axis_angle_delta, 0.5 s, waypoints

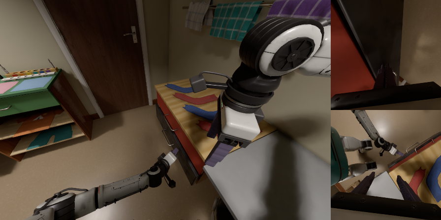R 320 -133 902, 1 4 -100, 94 -33 0, 81. L 496 -65 540, 72 -43 -54, -24 57 -78, 4. Base. Head 0 42. Camera 153 0 1196, 74 0 -67, 0 -100 0

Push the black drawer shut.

right position: 0.0 0.0 0.0; rotation: 0.22 -0.05 -0.97 0.6
left position: 0.5 -0.9 0.0; rotation: 0.75 0.63 0.21 0.1; gripper: 0.7
base: 0.1 0.0 0.0
head: 0.2 0.0
